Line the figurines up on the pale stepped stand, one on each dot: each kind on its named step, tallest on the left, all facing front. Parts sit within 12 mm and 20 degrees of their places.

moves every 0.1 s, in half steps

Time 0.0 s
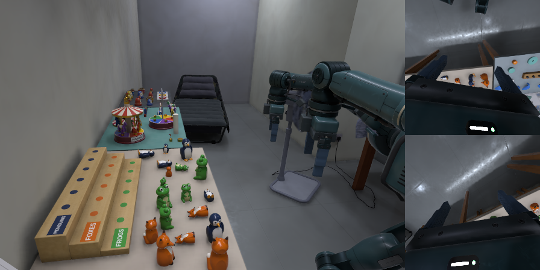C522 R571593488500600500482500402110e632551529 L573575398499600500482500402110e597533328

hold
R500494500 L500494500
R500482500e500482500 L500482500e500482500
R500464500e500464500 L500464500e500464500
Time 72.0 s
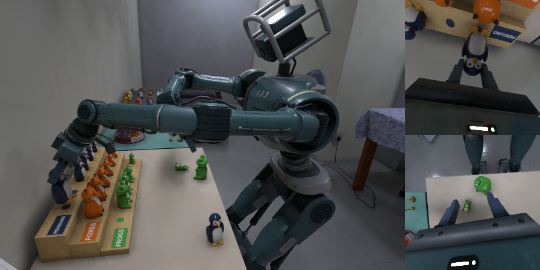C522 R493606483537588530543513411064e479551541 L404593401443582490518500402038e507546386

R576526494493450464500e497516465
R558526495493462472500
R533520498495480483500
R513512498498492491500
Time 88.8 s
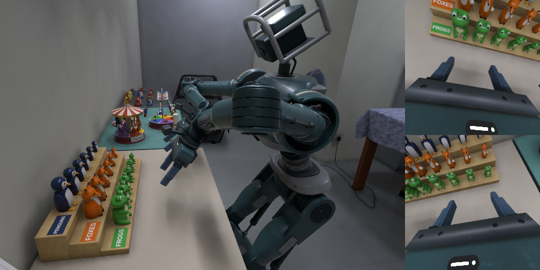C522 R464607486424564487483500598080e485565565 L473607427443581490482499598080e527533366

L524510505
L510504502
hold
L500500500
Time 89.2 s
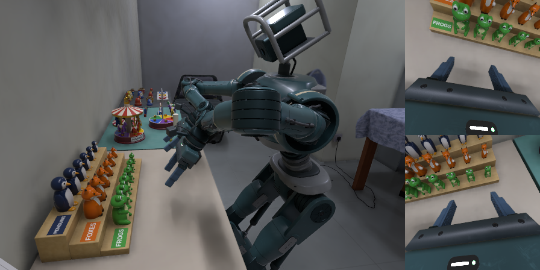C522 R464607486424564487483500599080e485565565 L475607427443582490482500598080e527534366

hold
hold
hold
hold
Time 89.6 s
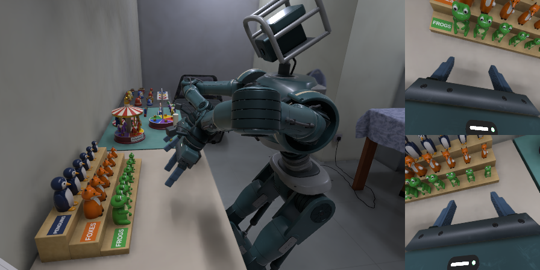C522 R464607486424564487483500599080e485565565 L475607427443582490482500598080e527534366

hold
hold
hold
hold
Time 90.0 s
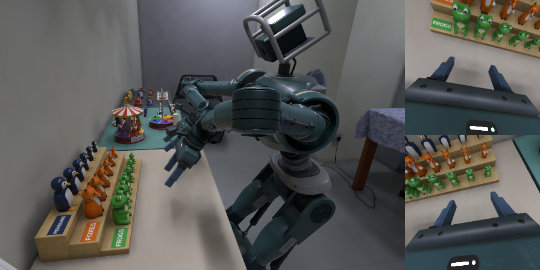C522 R464607486424564487483500599080e485565565 L475607427443582490482500598080e527534366

done
